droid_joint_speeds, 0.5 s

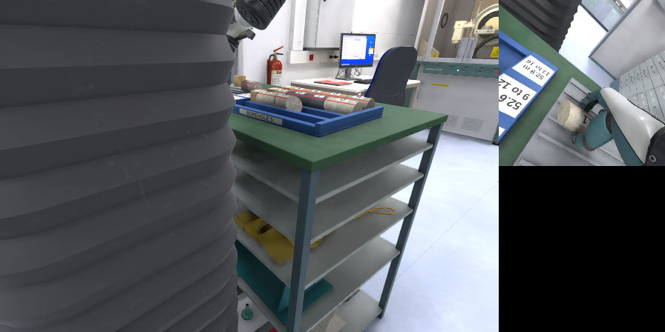R joints 16 53 70 82 -98 -97, 359 -516 920, -1 -8 -100, 9 99 -8, 43, tips 15 18 124, 24 76 126, 6 76 125, -10 40 64, -21 39 57. Torso joints 453. Base. Camera -441 78 1060, 67 -62 -41, -68 -74 1

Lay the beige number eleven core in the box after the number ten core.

[-0.05, 0.12, 0.16, 0.15, -0.02, 0.13, 0.72, 0.001, 0.013, -0.006, -0.001, -0.010, -0.003, 0.001, -0.010, -0.003, 0.000, 0.000, -0.010, -0.001, 0.001, -0.005, 0.000, 0.000, 0.000, 0.000]
